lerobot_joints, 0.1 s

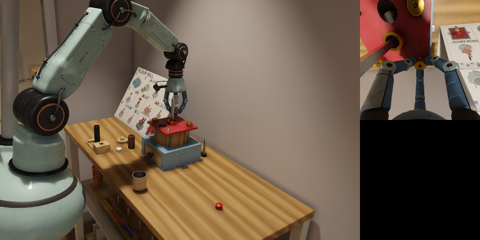R joints -13 28 88 -4 55 -42, 529 116 184, 4 -2 -100, 55 84 1, 19, tips 0 -17 146, 16 9 146, -15 9 146. Torso joints 283. Base. Camera -203 -941 641, 54 76 -36, 82 -57 5
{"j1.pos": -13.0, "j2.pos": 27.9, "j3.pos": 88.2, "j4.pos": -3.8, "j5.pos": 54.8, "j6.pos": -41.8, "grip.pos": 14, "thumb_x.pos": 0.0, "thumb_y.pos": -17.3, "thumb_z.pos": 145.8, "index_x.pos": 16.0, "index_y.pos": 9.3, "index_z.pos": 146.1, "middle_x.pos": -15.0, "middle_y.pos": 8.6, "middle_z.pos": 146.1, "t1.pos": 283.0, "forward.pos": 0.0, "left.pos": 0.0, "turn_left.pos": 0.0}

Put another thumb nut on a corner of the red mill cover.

{"j1.pos": -13.0, "j2.pos": 28.4, "j3.pos": 88.6, "j4.pos": -3.8, "j5.pos": 54.0, "j6.pos": -41.8, "grip.pos": 3, "thumb_x.pos": 0.0, "thumb_y.pos": -5.5, "thumb_z.pos": 140.2, "index_x.pos": 0.1, "index_y.pos": 0.4, "index_z.pos": 137.3, "middle_x.pos": 0.7, "middle_y.pos": -0.4, "middle_z.pos": 137.4, "t1.pos": 283.1, "forward.pos": -0.1, "left.pos": 0.1, "turn_left.pos": 0.0}
